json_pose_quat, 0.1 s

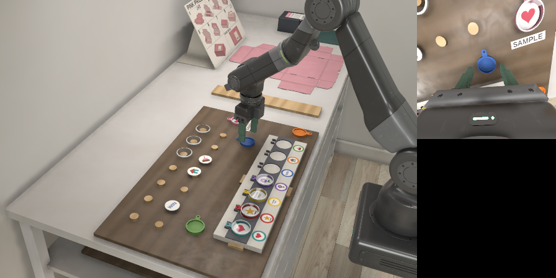R 554 -214 52, 0 0 -100, -25 -97 0, 62. Base. Camera 223 1006 886, 30 -77 -56, -93 -37 2
{"arm": {"position": [0.554, -0.214, 0.052], "rotation": [0.000, -0.992, 0.125, 0.002], "gripper": 0.062}, "base": [0.000, 0.000, 0.000]}

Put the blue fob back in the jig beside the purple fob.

{"arm": {"position": [0.553, -0.214, 0.042]}}
